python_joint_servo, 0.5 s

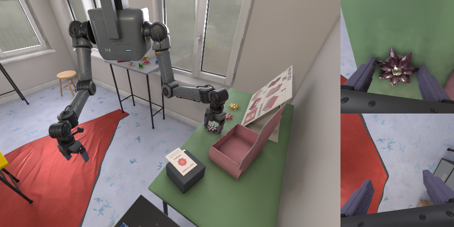R joints 27 -5 -10 64 0 -91 11, 575 -140 719, 0 0 -100, 0 100 0, 94. L joints 12 8 51 97 -12 -112 -81, 354 583 812, 0 0 -100, 66 75 0, 79. Torso joints 396. Base. Camera 1020 437 1420, -78 -11 -62, -13 99 -2
right.servo_j([0.468, -0.089, -0.175, 1.114, 0.008, -1.590, 0.189])
right.gripper.move(0.094)
left.servo_j([0.216, 0.142, 0.890, 1.693, -0.218, -1.948, -1.411])
left.gripper.move(0.079)
torso.move(0.396)
base.move(0.000, 0.000, 0.000)

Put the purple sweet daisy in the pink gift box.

right.servo_j([0.471, -0.090, -0.175, 1.110, 0.008, -1.589, 0.189])
left.servo_j([0.225, 0.120, 0.875, 1.951, -0.229, -1.924, -1.404])
left.gripper.move(0.076)
